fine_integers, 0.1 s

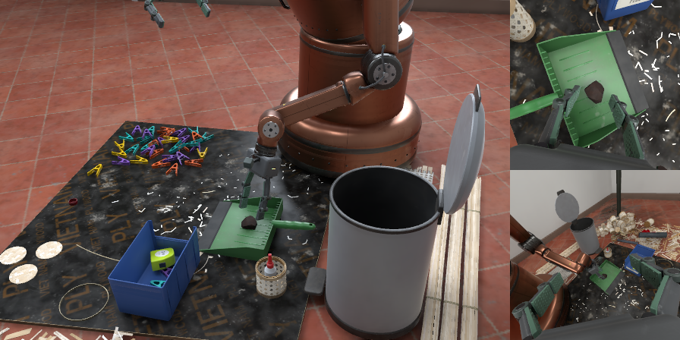R 569 -51 601, -7 84 -54, 100 9 1, 138. L 532 217 82, 32 5 -95, 17 -99 0, 68. Camera 1107 1324 1055, -39 -73 -56, -87 50 -4
56935,-5143,60064,-15201,-16810,-8480,13800,53185,21686,8167,-30618,-2655,-5072,6806

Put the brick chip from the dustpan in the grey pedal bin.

56942,-5159,60066,-15198,-16810,-8476,13800,53583,21749,5598,-30572,-3048,-5052,6804
